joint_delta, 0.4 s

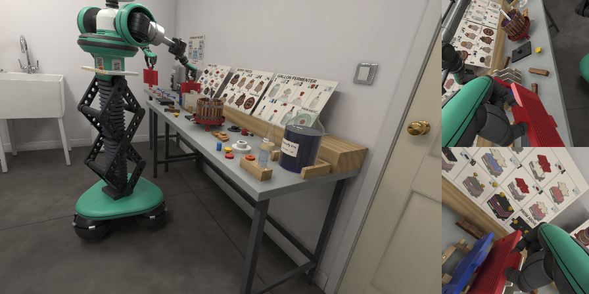R joints 76 1 -80 51 34 -84 74, 625 -19 1011, -5 -13 -99, 92 -40 0, 12, tips 15 29 124, 15 67 125, 6 45 63, -10 43 56, -22 41 51. L joints 29 46 -11 103 86 -96 -62, 440 244 1077, 13 0 -99, -2 100 0, 13, tips 15 -26 124, 15 -64 125, 7 -45 63, -11 -43 57, -22 -42 51. Torso joints 379. Base. Camera -766 -1322 1184, 77 53 -35, 59 -80 10

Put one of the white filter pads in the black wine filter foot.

R524509519526509465487488t504536484i506464483r500500500l500500500 L500500501501500500501487t504463484i507535483m500500500r500500500l500500500 B500500500
